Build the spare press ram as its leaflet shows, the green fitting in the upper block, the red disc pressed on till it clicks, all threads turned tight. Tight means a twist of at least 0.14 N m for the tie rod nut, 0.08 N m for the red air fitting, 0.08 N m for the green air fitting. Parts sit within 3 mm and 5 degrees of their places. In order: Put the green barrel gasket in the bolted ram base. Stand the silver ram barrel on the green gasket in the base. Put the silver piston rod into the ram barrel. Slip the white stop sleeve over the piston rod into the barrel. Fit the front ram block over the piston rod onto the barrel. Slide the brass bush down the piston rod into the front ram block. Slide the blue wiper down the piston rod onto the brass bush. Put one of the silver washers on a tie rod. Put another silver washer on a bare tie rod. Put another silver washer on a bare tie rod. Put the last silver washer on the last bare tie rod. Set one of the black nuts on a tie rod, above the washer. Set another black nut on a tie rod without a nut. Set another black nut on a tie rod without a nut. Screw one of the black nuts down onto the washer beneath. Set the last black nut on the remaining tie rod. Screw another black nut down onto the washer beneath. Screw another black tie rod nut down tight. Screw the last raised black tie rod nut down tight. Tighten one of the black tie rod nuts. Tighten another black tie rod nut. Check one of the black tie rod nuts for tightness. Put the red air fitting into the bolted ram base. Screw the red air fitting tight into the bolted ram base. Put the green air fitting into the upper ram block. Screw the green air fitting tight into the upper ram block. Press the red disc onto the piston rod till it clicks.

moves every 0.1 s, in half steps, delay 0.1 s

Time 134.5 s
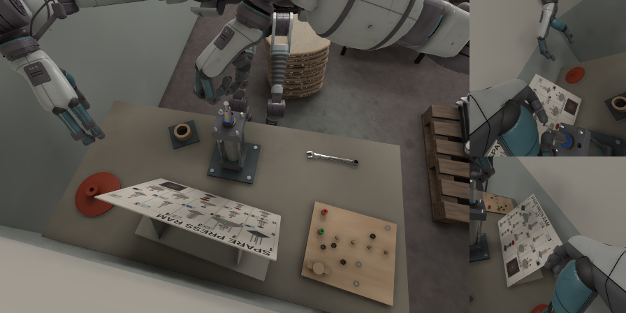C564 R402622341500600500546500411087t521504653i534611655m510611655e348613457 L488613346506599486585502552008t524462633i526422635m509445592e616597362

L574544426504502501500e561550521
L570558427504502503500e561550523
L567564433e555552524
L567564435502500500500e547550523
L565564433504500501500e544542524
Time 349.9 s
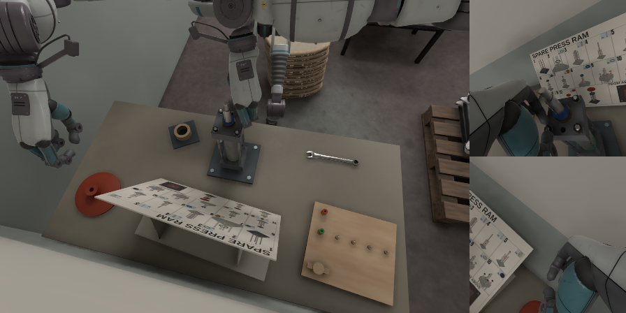C564 R399622320500600500491500400004t524541634i527576636m509555592e353600446 L497638350500600501478499597005t525460634i526424636m509445587e605575366

hold
hold
L500500500500478500500i500501499
L500500502498460500500t500499500i500502499
L498500502498468500500t500496500i501505500
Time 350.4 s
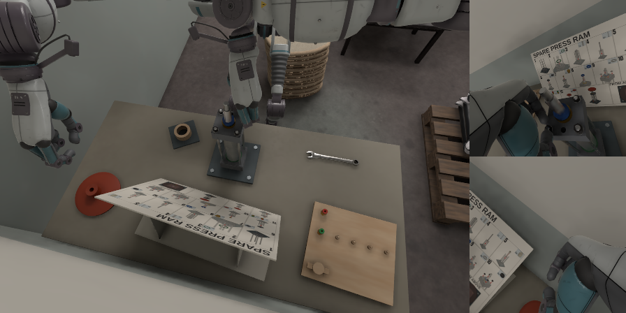C564 R399622320499600500491500400004t524541634i527576636m509555592e353600446 L497638350500600502472499596005t524459633i527424636m509445593e603574366

Lt500496500
Lt500496500i501505500
Lt500502500i500505500
Lt500498498i500503498
Lt501489494i502510494m500500497
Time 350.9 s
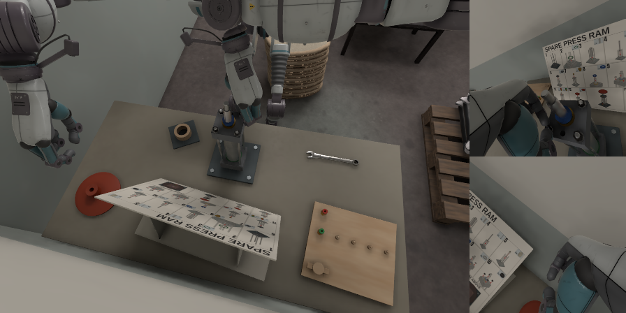C564 R399622320500600500491500400004t524541634i527576636m509555592e353600447 L497638351500600501459499591000t524457634i527429636m509445593e599573365

Lt502482490i503516489m500501496
Lt503479489i504519488
Lt502479489i502520488m500500496
Lm500500496
Li503520487m500500496
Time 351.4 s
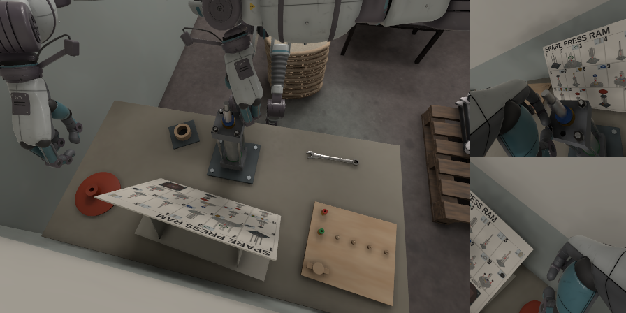C564 R399622320500600500491500400004t524541634i527576636m509555592e353600446 L497638351500600501459499591000t524456633i528429636m509446588e599573365

Lm500500496
L500502500500502500500
L502502502500510500500t504479488m500500496e509500504
L502502500500518500500e519502506
L502502500500524500500m500499497
